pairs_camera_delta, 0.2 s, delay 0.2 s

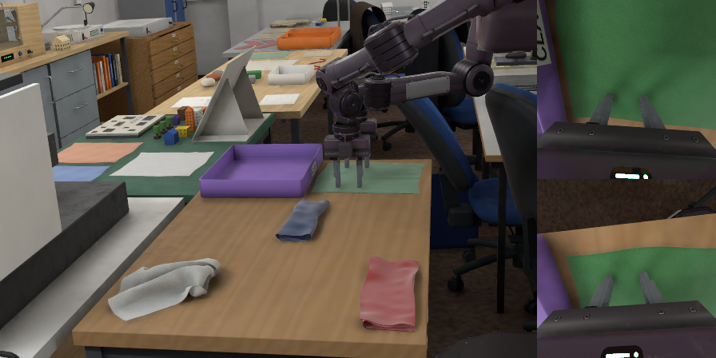R 245 -44 2180, 7 95 29, 97 0 -23, 44. L 206 8 2012, 7 95 29, 97 0 -23, 44. Base. Camera 618, -7 -95 -29

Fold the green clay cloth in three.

R: position x=+0 y=+3 z=+1 | L: position x=+0 y=+3 z=+1 | base forward=+0 left=+0 turn_left=+0.0
